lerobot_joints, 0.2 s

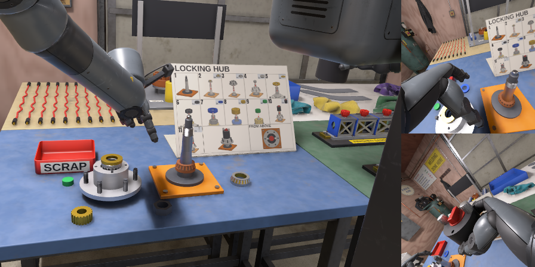R joints -66 62 11 124 13 30 113, 348 -352 346, 41 88 -26, 91 -42 0, 77, tips 10 1 123, 28 93 125, 6 95 124, -17 96 121. L joints 38 70 -85 112 -2 -26 112, 496 140 167, -2 -39 -92, -100 6 -1, 96, tips 17 11 122, 29 -102 125, 6 -105 125, -13 -40 67. Torso joints 912. Base. Camera -294 539 505, 76 -55 -36, -56 -83 8
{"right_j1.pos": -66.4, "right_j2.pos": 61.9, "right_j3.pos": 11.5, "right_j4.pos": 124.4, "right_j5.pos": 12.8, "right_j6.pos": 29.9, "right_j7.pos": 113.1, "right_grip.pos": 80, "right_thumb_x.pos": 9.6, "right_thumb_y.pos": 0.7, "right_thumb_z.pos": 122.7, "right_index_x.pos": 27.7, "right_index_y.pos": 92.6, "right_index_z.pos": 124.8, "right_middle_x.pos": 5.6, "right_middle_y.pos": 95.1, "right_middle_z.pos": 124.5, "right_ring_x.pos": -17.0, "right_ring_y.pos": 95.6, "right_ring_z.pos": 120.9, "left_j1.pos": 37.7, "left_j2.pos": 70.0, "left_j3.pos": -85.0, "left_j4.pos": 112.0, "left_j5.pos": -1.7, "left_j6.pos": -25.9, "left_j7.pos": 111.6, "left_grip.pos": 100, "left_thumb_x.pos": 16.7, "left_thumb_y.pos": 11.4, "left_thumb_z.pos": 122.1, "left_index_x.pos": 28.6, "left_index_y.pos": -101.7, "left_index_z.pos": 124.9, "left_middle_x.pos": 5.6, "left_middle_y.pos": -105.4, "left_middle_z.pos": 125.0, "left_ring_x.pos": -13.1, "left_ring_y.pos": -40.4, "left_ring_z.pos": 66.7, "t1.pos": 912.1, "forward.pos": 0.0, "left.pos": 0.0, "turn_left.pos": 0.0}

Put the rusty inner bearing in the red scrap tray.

{"right_j1.pos": -66.9, "right_j2.pos": 61.7, "right_j3.pos": 11.9, "right_j4.pos": 124.8, "right_j5.pos": 12.7, "right_j6.pos": 29.9, "right_j7.pos": 113.2, "right_grip.pos": 64, "right_thumb_x.pos": 18.3, "right_thumb_y.pos": 42.9, "right_thumb_z.pos": 118.6, "right_index_x.pos": 25.8, "right_index_y.pos": 68.6, "right_index_z.pos": 124.7, "right_middle_x.pos": 5.6, "right_middle_y.pos": 81.2, "right_middle_z.pos": 123.9, "right_ring_x.pos": -15.9, "right_ring_y.pos": 90.4, "right_ring_z.pos": 121.2, "left_j1.pos": 37.1, "left_j2.pos": 65.3, "left_j3.pos": -83.5, "left_j4.pos": 117.6, "left_j5.pos": -2.9, "left_j6.pos": -39.7, "left_j7.pos": 118.1, "left_grip.pos": 100, "left_thumb_x.pos": 16.4, "left_thumb_y.pos": 11.7, "left_thumb_z.pos": 122.3, "left_index_x.pos": 29.0, "left_index_y.pos": -104.5, "left_index_z.pos": 123.9, "left_middle_x.pos": 5.6, "left_middle_y.pos": -104.9, "left_middle_z.pos": 125.0, "left_ring_x.pos": -13.3, "left_ring_y.pos": -40.3, "left_ring_z.pos": 66.9, "t1.pos": 912.6, "forward.pos": 0.0, "left.pos": 0.0, "turn_left.pos": 0.0}
